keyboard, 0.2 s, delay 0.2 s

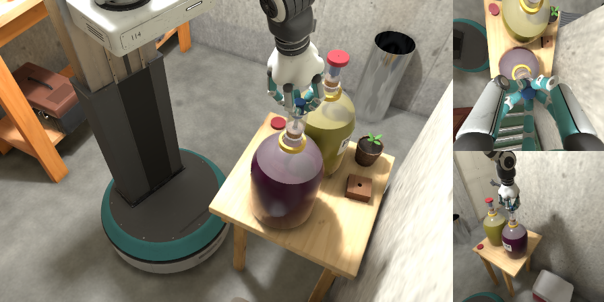R 146 550 567, 22 97 5, 20 0 -98, 24, tips 0 -20 146, 20 -6 146, 12 17 147, -11 16 147, -20 -6 147. Base. Camera 964, -1 78 62, 100 1 0

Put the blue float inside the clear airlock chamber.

> r5 w2 z6 thumb 0 -3 0 index 4 -1 0 middle 3 2 0 ring -2 2 0 little -3 -1 0
